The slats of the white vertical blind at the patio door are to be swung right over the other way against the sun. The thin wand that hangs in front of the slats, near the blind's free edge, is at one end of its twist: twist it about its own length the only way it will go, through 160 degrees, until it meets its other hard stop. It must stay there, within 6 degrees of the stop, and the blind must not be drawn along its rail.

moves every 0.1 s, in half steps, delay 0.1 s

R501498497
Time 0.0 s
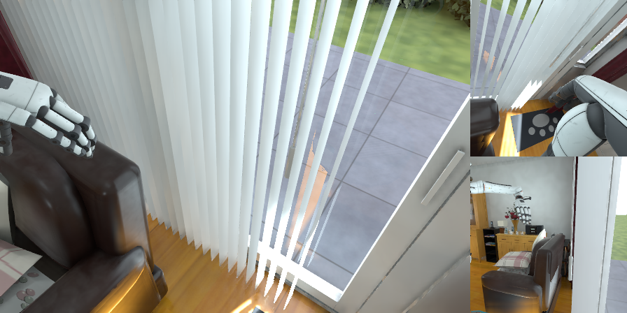C545 R404616369500600500599500517136t521485675i530648677m506649678r482650673l460647646e413561263

R516502497t500506501i500494501m500494500r500494500l500496502
R539510495499498503500t500511501i500489501m500488500r500488500l500492504
R567516492499496504500t500511501i500488501m500488500r500488500
R592522490500494506500t500512500i500489500m500488500r500488500
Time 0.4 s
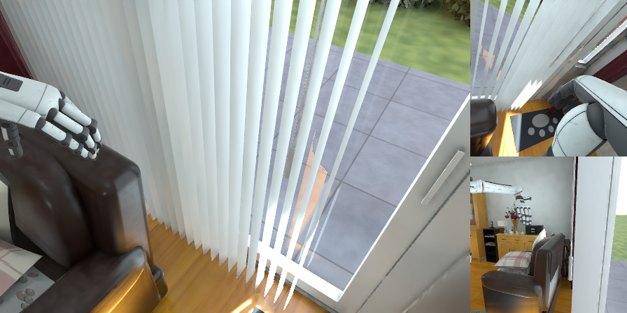C545 R409618369499600499598501518125t521493677i530639678m506640678r482641673l460641649e415560262

R606526489501496510500t500512500i500489500m500488500r500488500l501497502
R608526489504498511500t500512500i500490500m500488500r500488500l501496502
R610526488508500512500t500513500i500489500m500488500r500488500
R608526489513500513500t500512500i500489500m500488500r500488500l500494503
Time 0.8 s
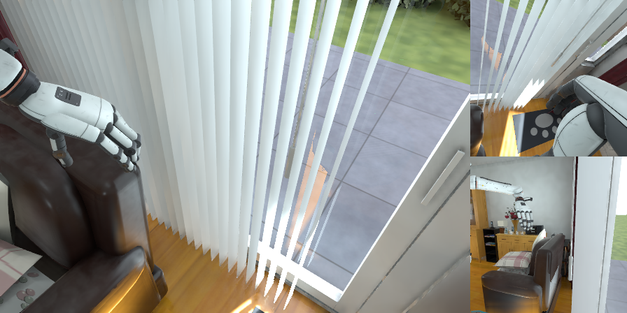C545 R431624368491600500597509521097t521507677i530626678m506626678r482626673l461637651e425554254

R608526489515504514500t500511500i500489500m500488500r500488500l500493503
R607526487519506513500t500510500i500489500m500488500r500488500l500491503
R609528486522510514500t500509500i500488500m500488500r500488500l500489502
R609528486526512514500t500509500i500488500m500488500r500488500l500488501
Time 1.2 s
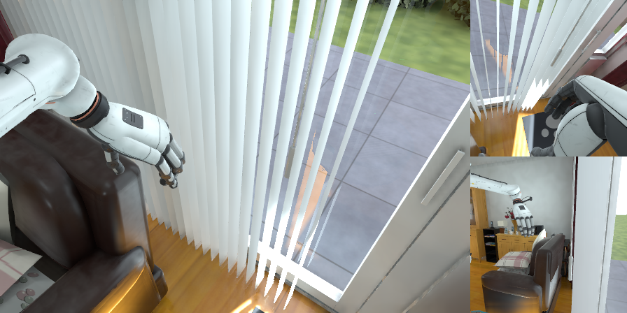C545 R454631367479597512596518521068t521521677i530612678m506610678r482611673l461627655e433550245

R606528489528512514500t500509500i500487500m500488500r500488500l500489500
R604528488530514513500t500509500i500494500m500495500r500495500l500490499
R602526489532518513500t500509500i500494500m500495500r500496500l500490500
R594526489531518511500t500503499i500496499l500488500
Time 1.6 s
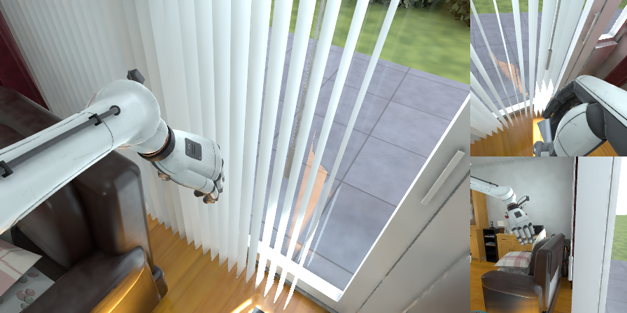C545 R476637366470589533595526516045t521532677i530599678m506598678r482599673l461612655e438548238

R588526491532520508500t501514496i500489497m500493498l500490500
R582524493532520506500t500502500i500499500m500499500l500498500
R576522493534520506500t500507499i500497499m500498499l500497500
R574524494534520506500t499494502i500505501m500503501
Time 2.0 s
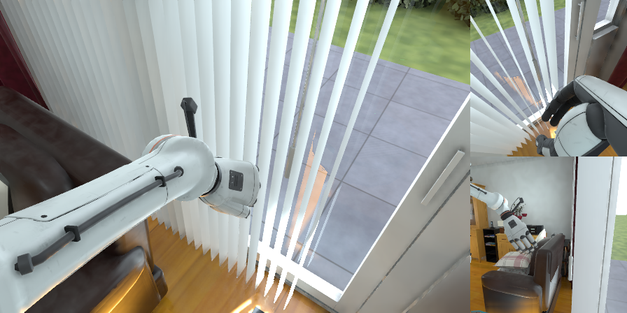C545 R495642367469576557595531511031t522541675i530592677m506594677r482597673l461602655e441547235

R568524496532522502500t500497501
R565522499532522500500i500504501
R563522500532522500500
R561520498533522497500
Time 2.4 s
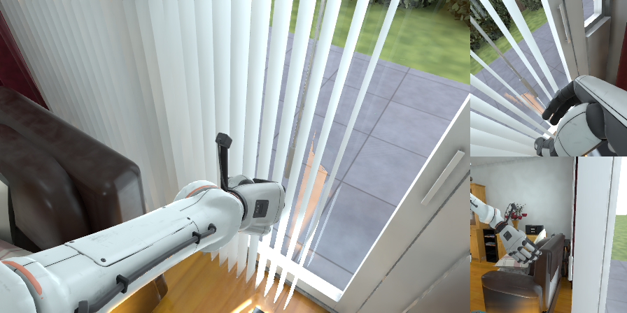C545 R509646368477559577595531504037t522537676i530596678m506596678r482597673l461600655e445548237

R557518500532520495500
R559520501532522494500
R551520506530522490500
R543518509530522488500
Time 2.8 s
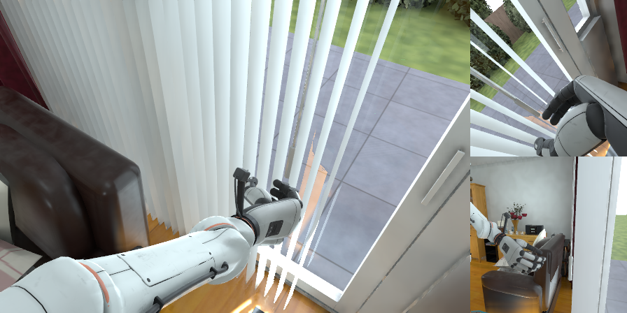C545 R522650370491540591596528497037t522537676i530596678m506596678r482597673l461600655e450551243

R535516511528522484500
R529514516526522483500
R523512518525522479500
R518512521524520477500
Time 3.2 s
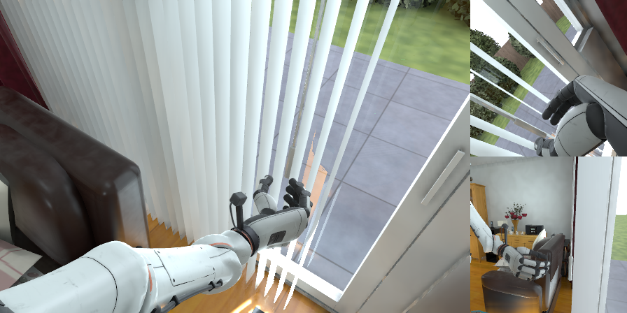C545 R531652373509521597598518487037t522537676i530596678m506596678r482597673l461600655e456557255

R513510521521518476500
R506506517518514479500
R501504515513510483500
R498502511508508487500
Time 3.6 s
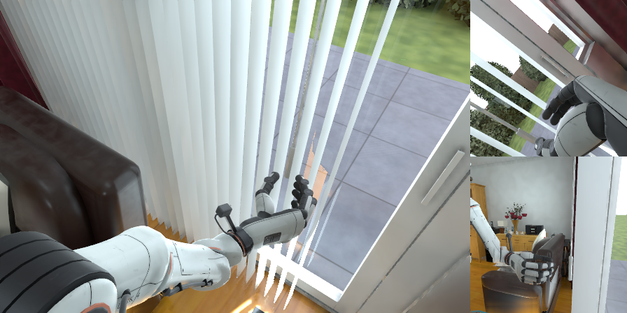C545 R535653377523504597597504477037t522537676i530596678m506596678r482597673l461600655e460567269

R498500507506504492500
hold
hold
hold
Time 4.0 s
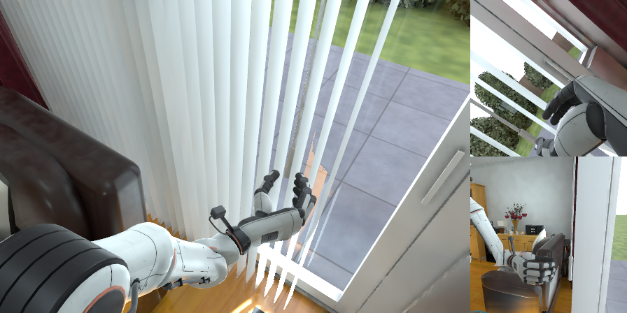C545 R535653378525500597597500475037t522537676i530596678m506596678r482597673l461600655e461571274

hold
hold
R499496496
hold
R499496496
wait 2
R505502521t500503500i500497500m500497500r500497500l500497500
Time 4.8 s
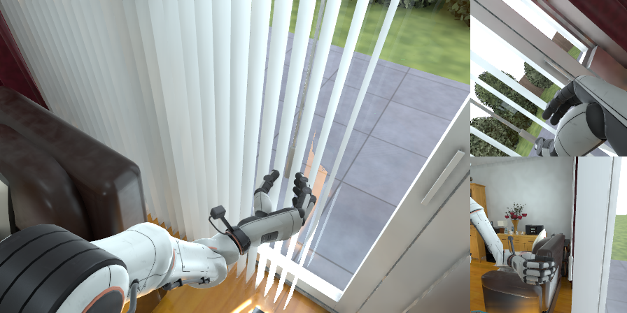C545 R535653378525500597597500475037t522537676i530596678m506596678r482597673l461600655e461571273

R514504548i500499500m500499500
R520506565501498502500t501512498i500495499m500497499
R521504567t500503500i500497500m500496500r500496500l500497500
R515502556500498500500t499503500i500496500r500495500l500495500
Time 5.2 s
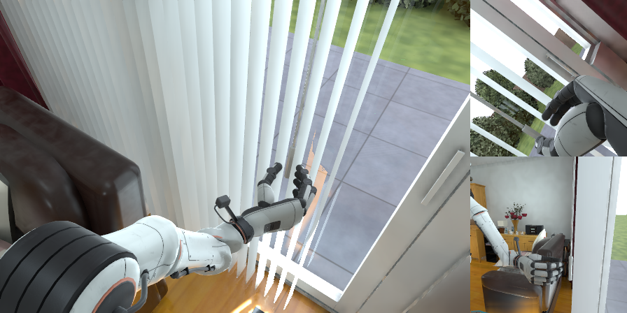C545 R537654388524500597597500476031t522541676i530594678m506594678r482594673l461597655e462576278

R510498541t499500501m500496500r500495500l500495500
R506498519498502501500i500496500m500495500r500495500l500494500
R501496504t500503500i500496500m500495500r500495500l500494500
R497498497500504500500t500503500i500496500m500496500r500495500l500494500
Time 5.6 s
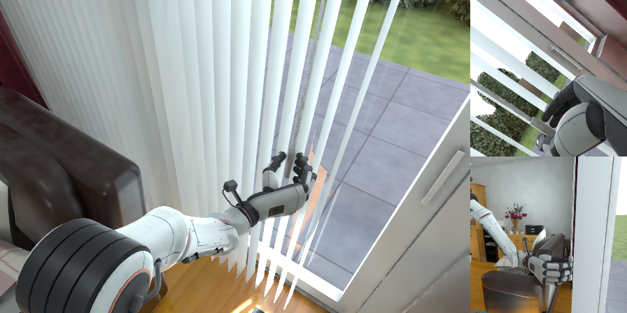C545 R540654398524500597597500476023t521545676i530590678m506589678r482588673l461591655e463581282

Rt500504500i500496500m500495500r500495500l500494500
R499498498500502500500i500496500m500499500r500495500l500495500
Rt500504500i500496500m500501500r500500499
Rt500499500i500495500m500501500r500501500
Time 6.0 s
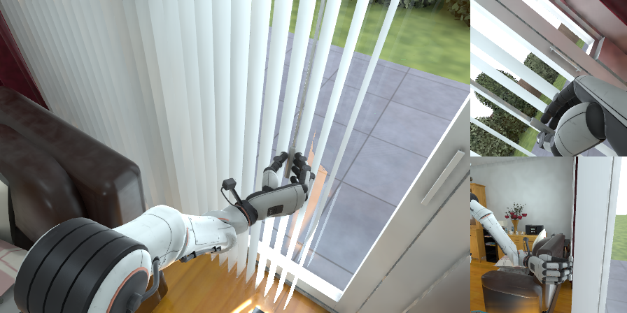C545 R540655397525500597597500475015t522548676i530585678m506585678r482583673l460584655e463581282

Rt501513496i500494498m500495499r500498499
R497496499500502500500t503528490i499486495m500491497r500497499
R496496499500510500500t504540483i499481491m500488495r500495498
R494496500502518499500t504538484
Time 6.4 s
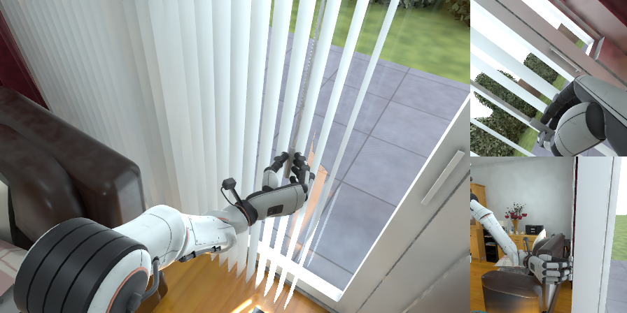C545 R540655397526500597597500474012t522550676i530583678m506584678r482582672l460582655e463581282

R492496503502528499500t504538484i499479492m501488495l500499500
R491496503502536499500r501496499
R489496506502538499500t504537484
R491496505502540499500t504535485
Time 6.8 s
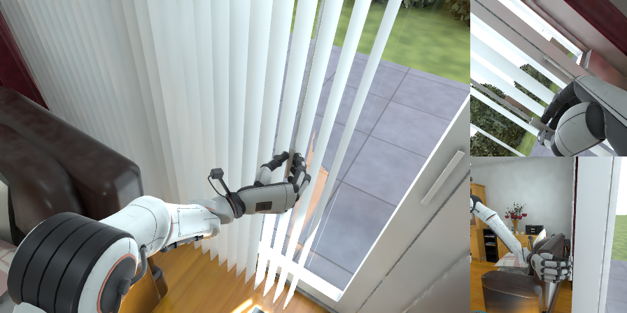C545 R540654398544500590590499456010t522552676i530583678m506584678r482582672l460581655e457585287

R492494507503540501500t504533486i498480492
R494494506503538501500t502525491i499485495m500492497r500498499
R496496506502532499500t501509497i500495498m500497499r500499500
R497496503502524499500t500499500i501501500m500501500r500501500l500501500
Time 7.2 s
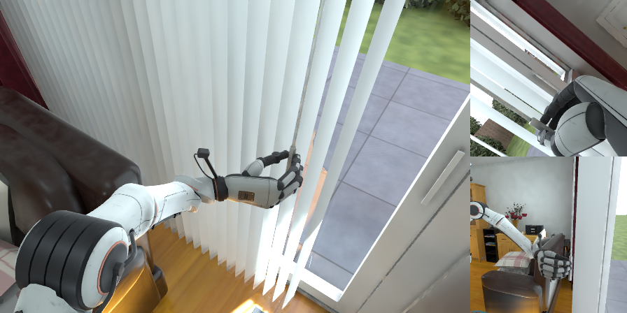C545 R539654398568501574574500432010t522551676i530583678m506583678r482581672l460581655e452594294

R499496503502516499500t500499500i500501500m500501500r500501500l500502500
Rt500499500i500502500m500502500r500502500l500503500
R502496499502504499500t500499500i500502500m500502500r500503500l500503500
Rt500494500i500505500m500506500r500507500l500507500
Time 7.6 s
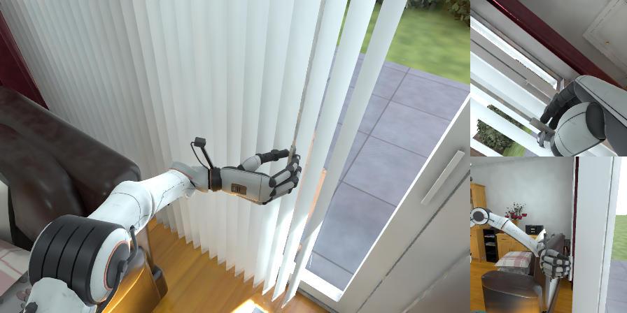C545 R539654398576500564564500424015t521549676i530585678m506586678r482583672l460583655e450601298

R501498497502492499500t500492500i500506500r500508500l500510500
R504496492502480499500i500504500l500509500
R505496490500472500500t500497500
R507496489500466500500
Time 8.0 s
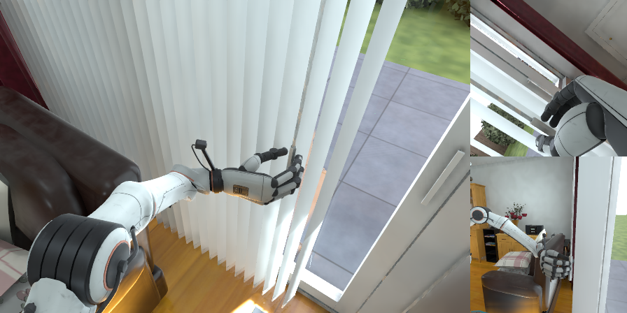C545 R539654398573499569569500427028t521542676i530591678m506591678r482591672l460593655e451598296

R507498489500464500500t500501500i499500500
R507500489498464501500
R506498492498462501500l501500500
R508498491498464501500t500503500i500497500m500496499r500498500l501496500
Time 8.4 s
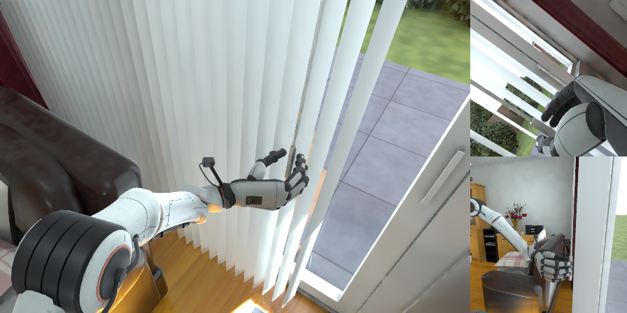C545 R540654398555499583583500445028t521541676i530591678m506591678r482592672l460594655e455588289

R506498492498470501500t500505500i500495500m500494499r500496500l500494500
R504498494500476500500i500494500r500496500
R501498496t500504500i500494500m500495500r500496500l500494500
Rt500504500i500494500m500501500r500496500l500494500
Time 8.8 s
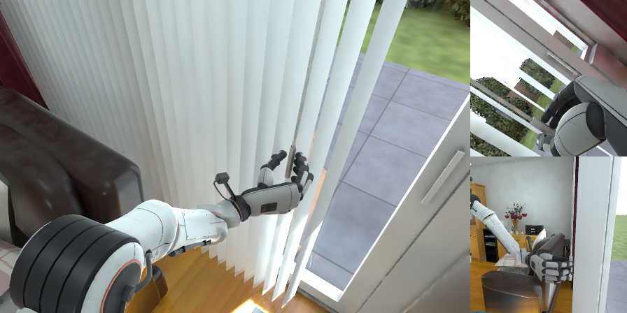C545 R540654398532499595595500468019t521546676i530587678m506587678r482588672l461589655e461582284

Rt500504500i500499499r500496500l500494500
Rt500504500i500499499r500496500
Rt500506498i500493498m500497499r500494500l500498500
Rt502520493i499484496m500492498r500497499
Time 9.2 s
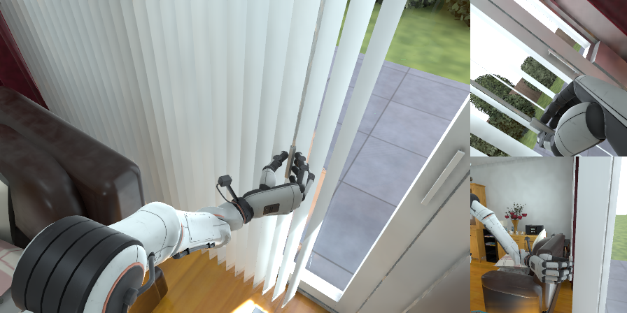C545 R540654398530499595595500470016t522549677i530585678m506587678r482584673l460583655e461582283

R499498498500502500500t504534485i499477492m501489496r501495498
R496498499500510500500t504538483i499477491m501491496r501494498
R494496500500520500500t504538483i499476490m501491496r501495498l501498500
R492496503500528500500t504537484
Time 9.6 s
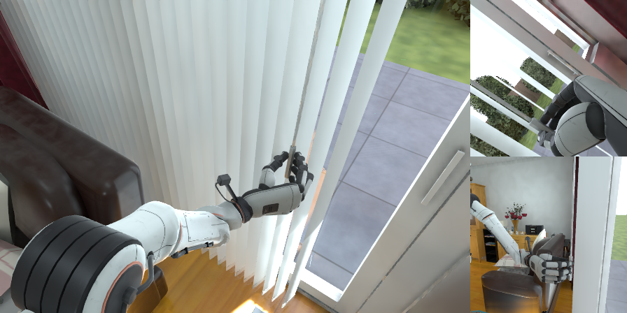C545 R540654398533500594594500467010t522551676i530583679m506584677r483582672l460582655e460582284

R492496503500534500500
R492496503500538500500t503535485i497477491
R493496504502538499500
R493496504502538499500t503533486i498478492m500492497r500498499
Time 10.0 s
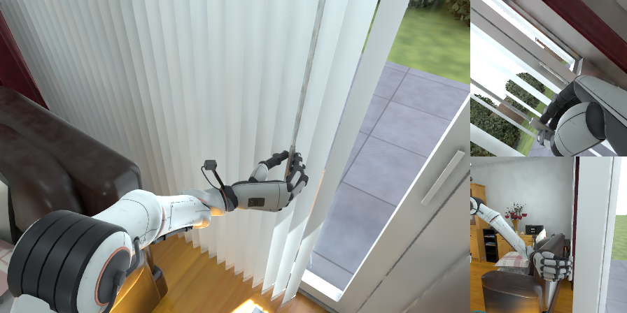C545 R539654398554501584584500446010t522551676i531583679m506583677r483581672l461580655e455588290

R493498504502538499500t503532487i499479492
R494498506502538499500
R494496506502538499500t502524491i498484494m500494497
R496498506500532500500t501508497i499494498m500498499r500499500
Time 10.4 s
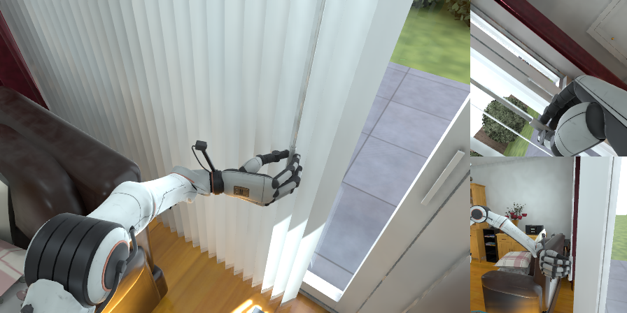C545 R539654398573500568568499427010t522551676i531583679m506584677r483581672l461580655e450600297

R497498503500524500500t500499500i500501500m500501500r500501500l500501500
R500498500502514499500t500499500m500501500l500502500
Rt500499500i501502500m500502500r500502500l500503500
R501498497502502499500t500498500i500502500m500502500r500503500l500503500
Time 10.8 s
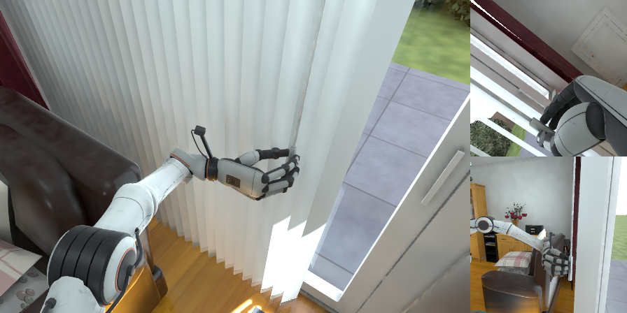C545 R539654398587501550550499413014t522549676i530584679m506585678r483582672l461581655e449615302

Rt500495500i500507500m500506500r500506500l500507500
R501498496499494498500t500493500i500507499m500506500r500507500l501510500
R502496493499484498500i500505499m500503500r500506501l500510500
R504496492502474499500t499498500i500501499m500501500
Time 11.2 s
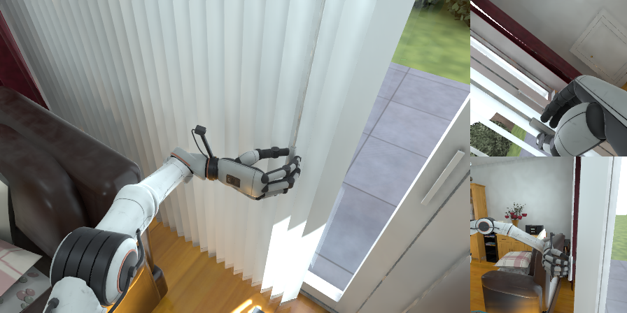C545 R539655398586500551551499414025t522544676i530590679m506590677r483588672l462588655e449615302

R503496490500470500500i499500500l499503500
R504498488498468501500r500501500
R505498490501466502500
R505498490501468502500
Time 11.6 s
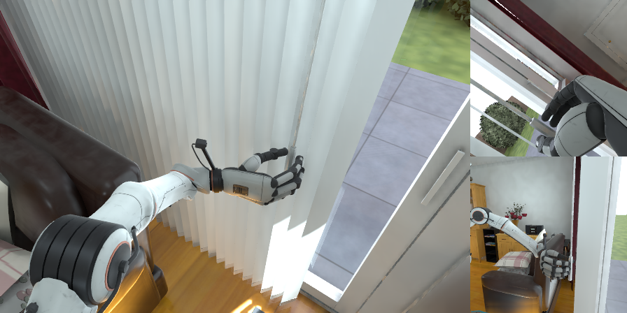C545 R539654398573500568568499427028t521542676i530592678m506591677r483591673l461594655e451599297

R505498490498468501500
R506498492498468501500
R506498492500468500500t500502500i500497500m500498500r500497500l500497500
R504498492500472500500t500504500i500495500m500496500r500495500l500494500
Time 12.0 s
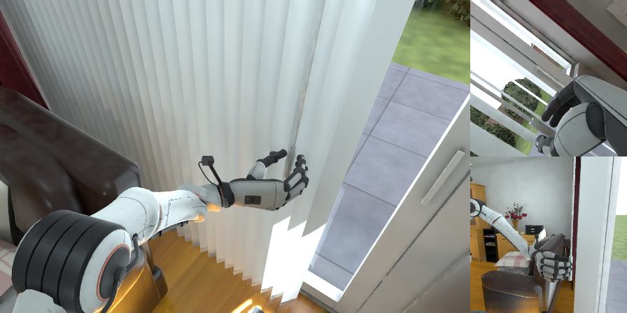C545 R540654398555500584584499445028t521542676i530592678m506591677r483592673l461595655e455588290

R504498494498478501500i500495500
R503496495498488501500t500503500i500495500m500496500r500495500l500494500
R499496496500498500500t500503500i500495500m500496500r500495500l500494500
Rt500503500i500495500m500496500r500495500l500494500
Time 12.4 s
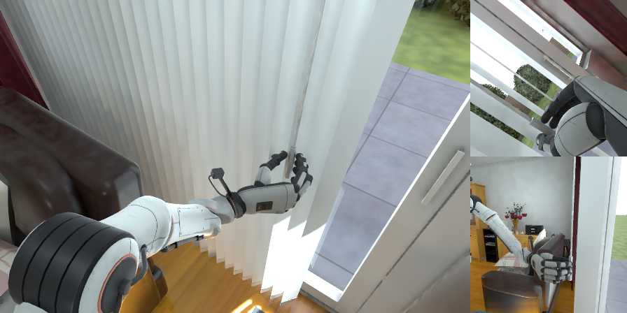C545 R540654397541500591591500459019t521546676i530586678m506587678r483587673l461588655e458584286

Rt500503500i500499499m500496500r500495500
Rt500503500i500500499m500501500
Rt501506498i500494498m500499499r500499500l500498500
R498496501500502500500t502521493i499486496m500495498r500497499
